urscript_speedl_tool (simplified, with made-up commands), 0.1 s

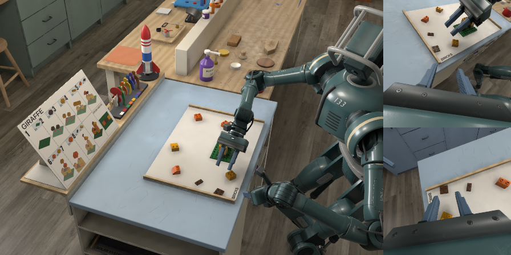R 145 1126 1200, -36 67 -65, -88 -1 47, 39. L 235 1097 1034, -33 66 68, 90 0 44, 48. Base. Camera 1221, 1 62 79, 100 -2 0

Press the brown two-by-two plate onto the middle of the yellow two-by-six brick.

right: speedl(in_tool([0.034, -0.048, 0.150, -0.10, 0.12, 0.08]), a=5)
right: rq_move(164)
left: speedl(in_tool([-0.017, -0.003, -0.016, 0.00, 0.00, 0.00]), a=5)
left: rq_move(144)
set_base([0.000, 0.000, 0.00])
